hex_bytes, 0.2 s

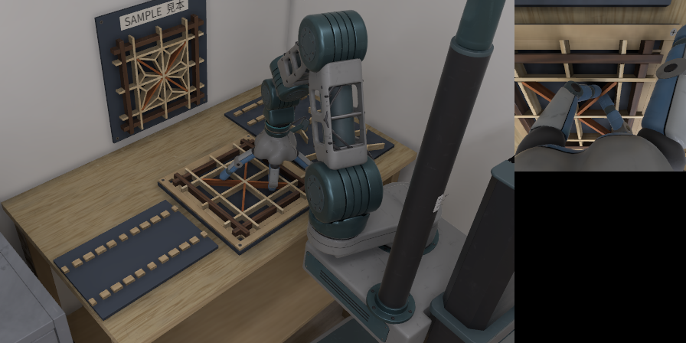R 80 928 1069, -1 100 0, -3 0 -100, 0, tips 0 -11 157, 129 0 133, 0 8 156, -121 0 140. Base. Camera 1759, 3 64 77, 100 -5 0

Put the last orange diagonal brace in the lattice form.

800800800800800800FFF8007708328008008008008E585B7C18007C1800800800
